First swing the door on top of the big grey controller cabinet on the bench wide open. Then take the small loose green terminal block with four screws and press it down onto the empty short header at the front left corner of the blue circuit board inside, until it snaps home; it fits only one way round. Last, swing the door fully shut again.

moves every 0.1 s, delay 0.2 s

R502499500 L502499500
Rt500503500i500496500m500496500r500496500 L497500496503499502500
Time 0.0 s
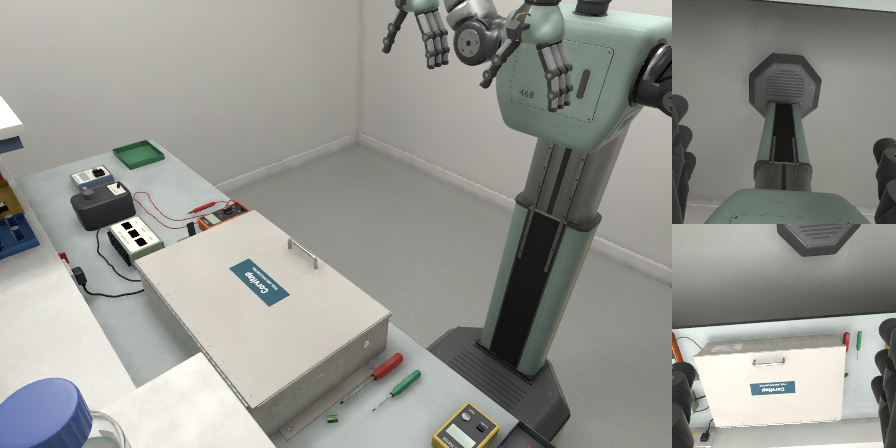C535 R542565509500600500565500424126t500425645i523574647m500574647r477574647e556496585 L585569456501600500435501576126t500576645i523426647m500426647r477426647e652493417

Rt500507500i500493500m500493500r500493500 L490500489507498505500
Rt500510500i500490500m500490500r500490500 L483500480512497509500
Rt500511500i500490500m500490500r500490500 L477500474516496512500
Rt500509499i500490499m500490499r500490499 L472501469520495514500
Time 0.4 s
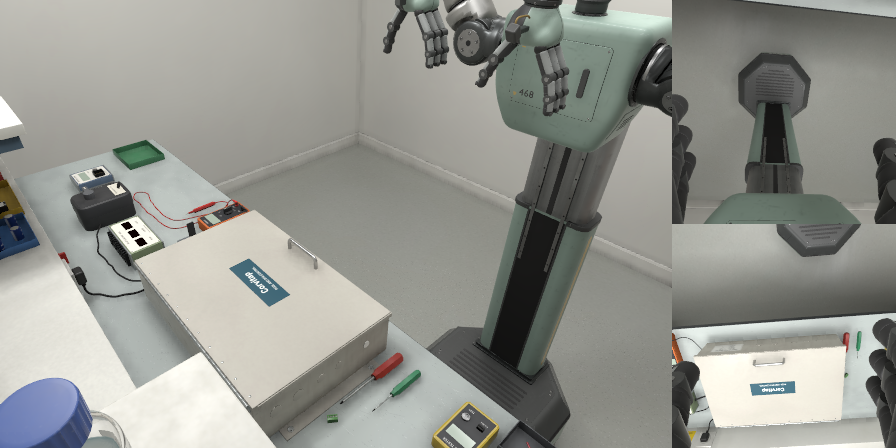C535 R542565510501600500565500424118t500431646i523566647m500566647r477566647e556496585 L580569453494599510433488574126t500576645i523426647m500426647r477426647e655498409

Rt500507499i500490499m500490499r500490499 L468501467522494515500
Rt500506500i500489500m500489500r500489500 L467500467523494516500
Rt500506500i500489500m500489500r500489500 L466500468523494517500e517547465
Rt500507500i500489500m500489500r500489500 L466501468522494517500e513546472
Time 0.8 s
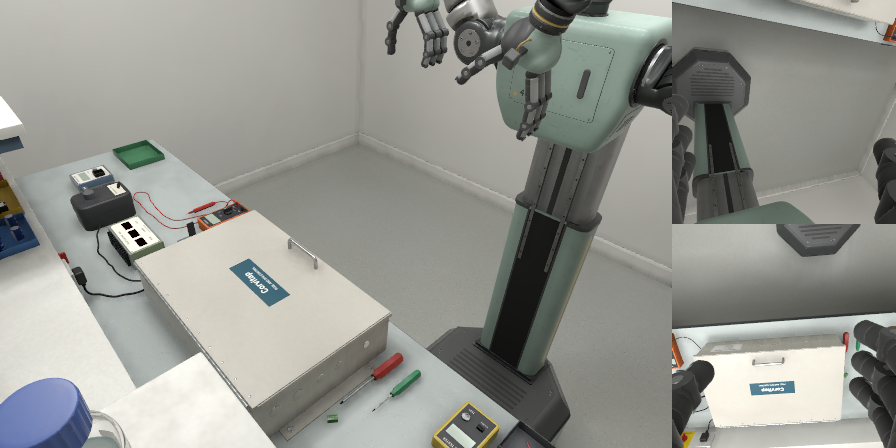C535 R542565509501600500565500424096t500440645i523554646m500554646r477554646e556497585 L565569439471587539434452558126t500576645i523426647m500426647r477426647e661517390

Rt500509500i500488500m500488500r500488500 L465502468523494517500e510548475
Rt500509500i500488500m500488500r500488500 L465502468523494516500
Rt500510500i500488500m500488500r500488500 L465502467523494516500
Rt500510500i500495500m500495500r500495500 L464503467523494517500
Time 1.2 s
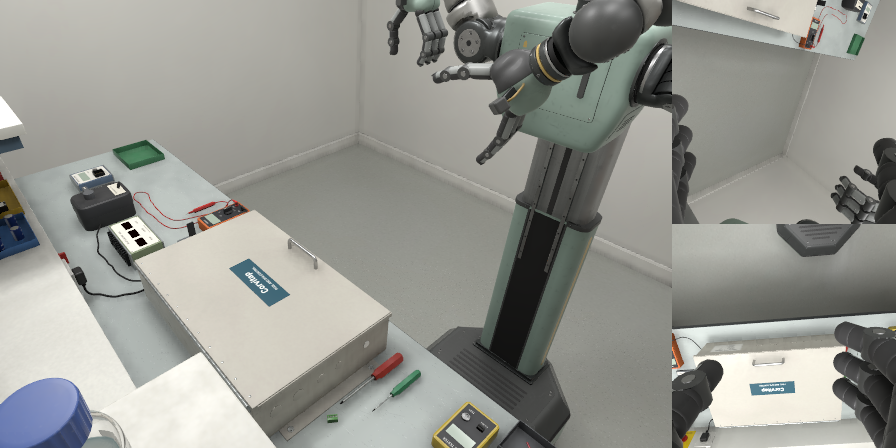C535 R542565509501600500565500424074t500448645i523540647m500540647r477540647e556496585 L549570425449560562445422530126t500576645i523426647m500426647r477426647e666537379

Rt500510500i500495500m500495500r500495500 L464503469524493517500
Rt500510500i500497500m500497500r500497500 L465502470523494517500
Rt500510500i500497500m500497500r500497500 L464502470523494517500
Rt500505499i500497500m500497500r500497500 L466502473522494516500
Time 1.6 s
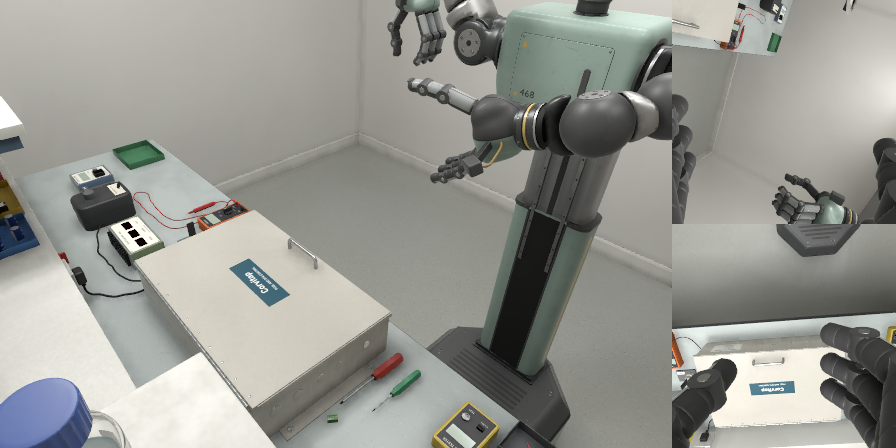C535 R542565509501600500565500424056t500459645i523533647m500533647r477533647e556496585 L532571411432522570465406495126t500576645i523426647m500426647r477426647e662558374

Rt500519496i500489498m500489498r500489498 L466503475522494515500
Rt500502500i500499500m500499500r500499500 L469501478520495514500
Rt500504500i500499500m500499500r500499500 L473501480518496513500
Rt500496501i500505501m500505501r500505501 L478500484515496511500
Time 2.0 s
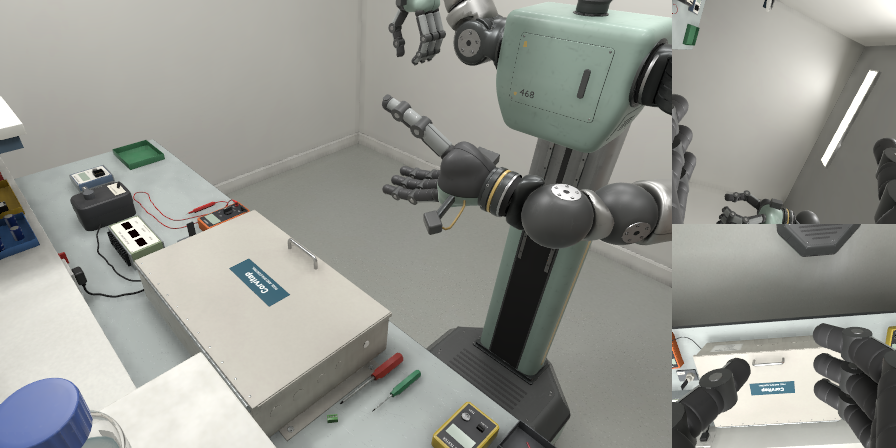C535 R542565509501600500565500424037t500471644i523526646m500526646r477526646e556496585 L518571398426484565487408463126t500576645i523426647m500426647r477426647e650580376

L481501487513496509500
L487500492509497506500
L495499498504499503500
hold
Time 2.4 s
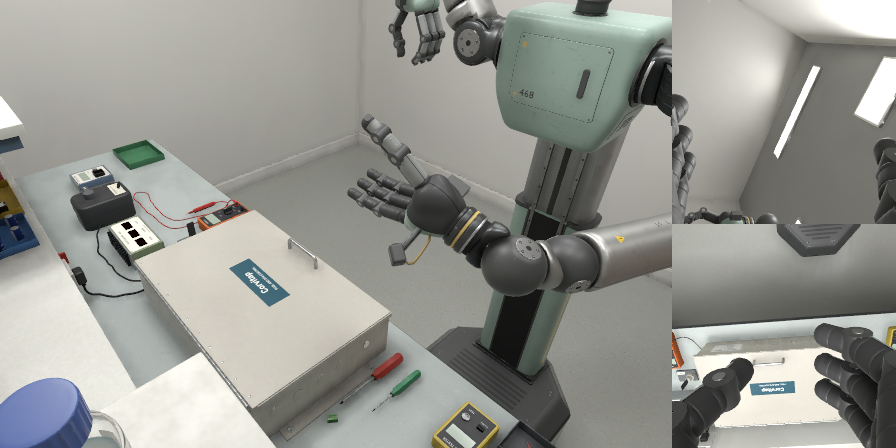C535 R542565509501600500565500424045t500468645i523530647m500530647r477530647e556496585 L509572391426464556501416446126t500576645i523426647m500426647r477426647e640592382

hold
L502499501
hold
hold
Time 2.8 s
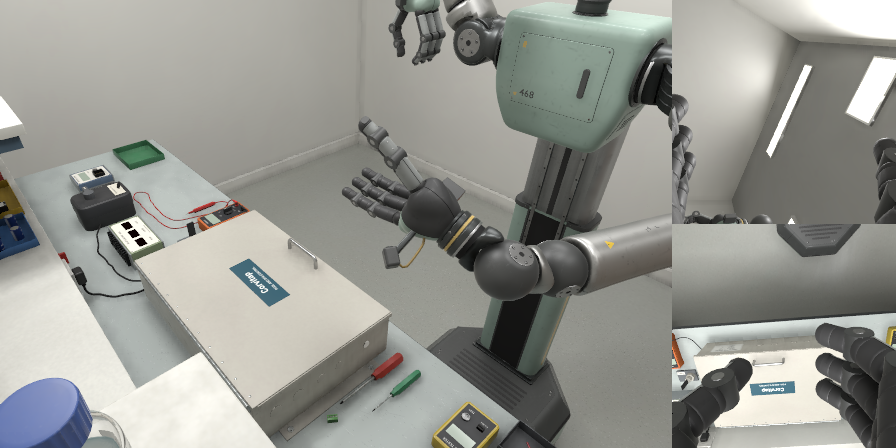C535 R542565509501600500565500424045t500468645i523531647m500531647r477531647e556496585 L509572391426462556502416446126t500576645i523426647m500426647r477426647e639592383

L502499502
R502499501 L502498502
hold
hold
hold
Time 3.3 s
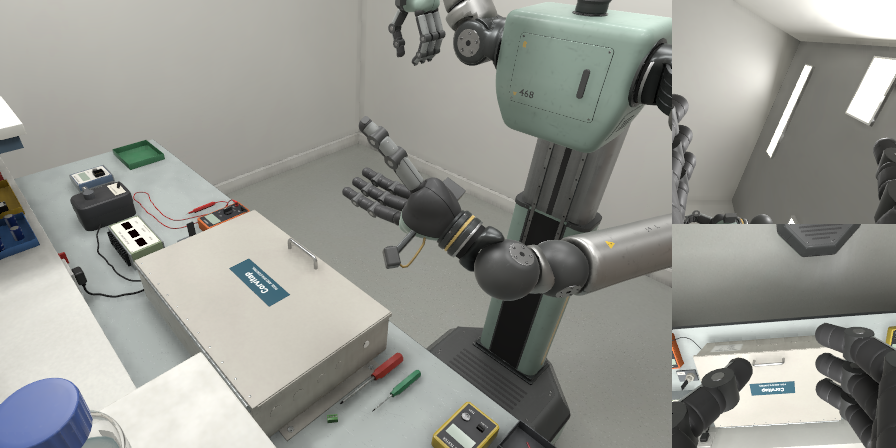C535 R542565509501600500565500424045t500468645i523531647m500531647r477531647e556496585 L509571392426462556502416446126t500576645i523426647m500426647r477426647e639592383

Lt500495500
Lt500494501
Lt500475507
Lt500459507
Lt500460505
Lt500470501
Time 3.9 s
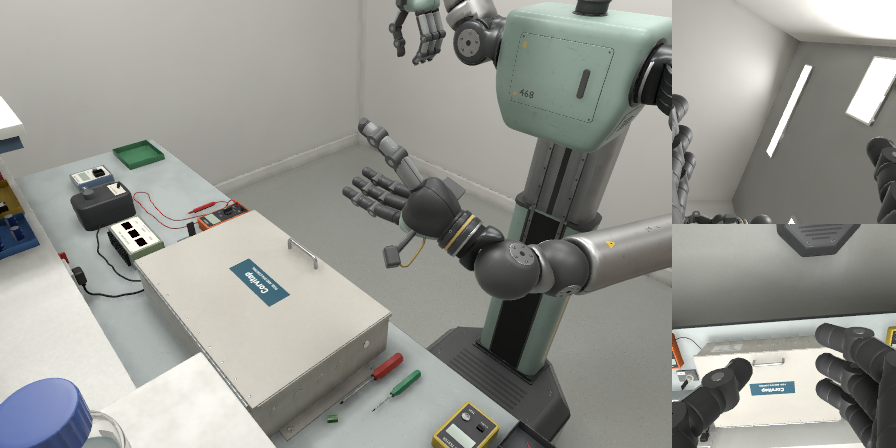C535 R542565509501600500565500424045t500468645i523531647m500531647r477531647e556496585 L509571392426462556502416446120t500563649i523426647m500426647r477426647e639592383

Lt500480498
Lt500486497
Lt500488496
Lt500490496
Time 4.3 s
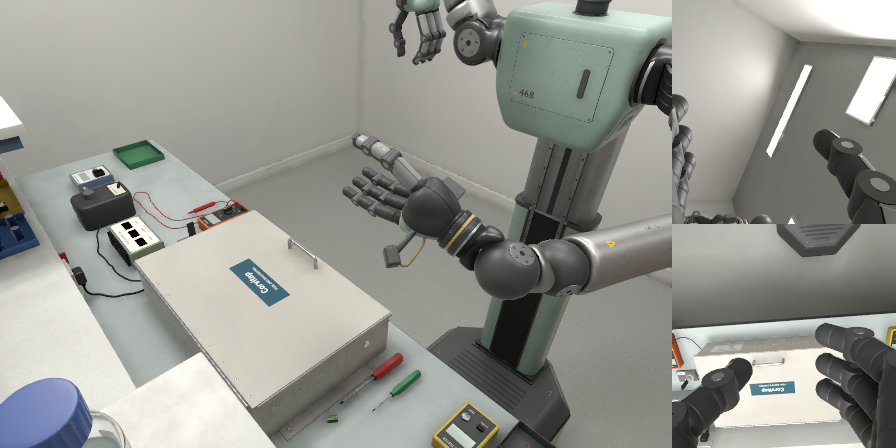C535 R542565509501600500565500424045t500468645i523531647m500531647r477531647e556496585 L509571392426462556502416446084t500527651i523426647m500426647r477426647e639592383

Lt500490495
Lt500493496
hold
R501499502
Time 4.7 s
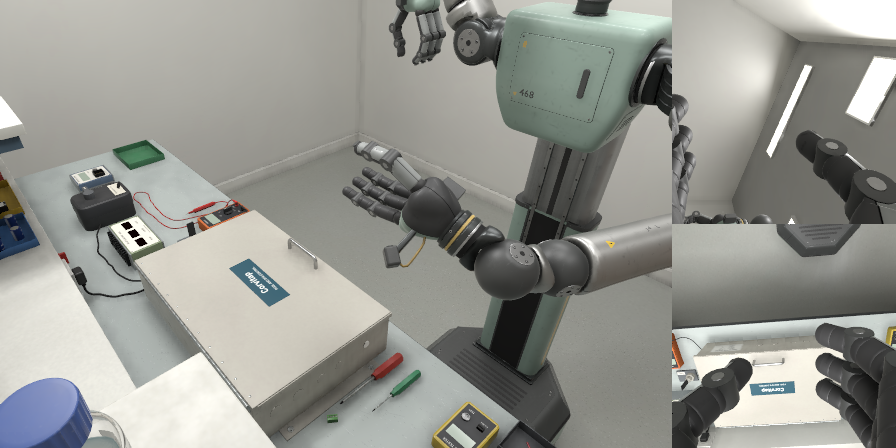C535 R542565509501600500565500424045t500468645i523531647m500531647r477531647e556496585 L509571392426462556502416446072t500515647i523426647m500426647r477426647e639592383

R499499502499500500500
R498498503498500500500
R496497505497501500500
R494495506497501500500e503503507 Lt500501500
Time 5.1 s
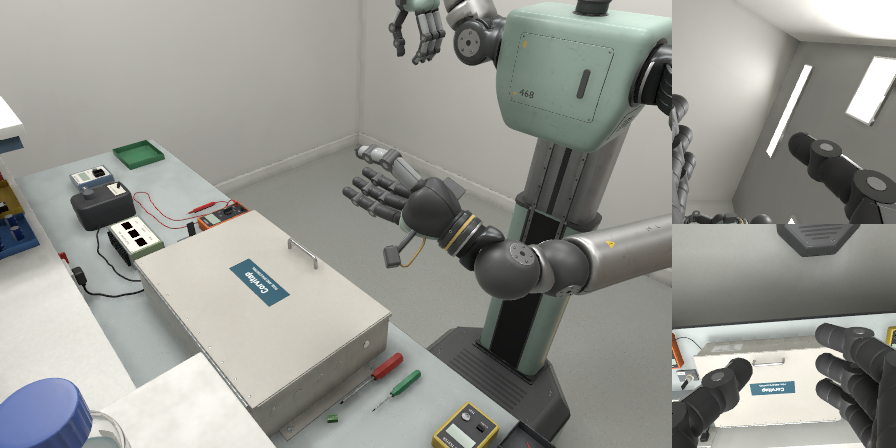C535 R542565509501600499565499424045t500468645i523531647m500531647r477531647e556497587 L509571392426462556502416446069t500512645i523426647m500426647r477426647e639592383

R492495507496501500500e505503509
R491495508495501500500e504506512
R490494509494501500500e502508515
R488494511493501500500e502509516
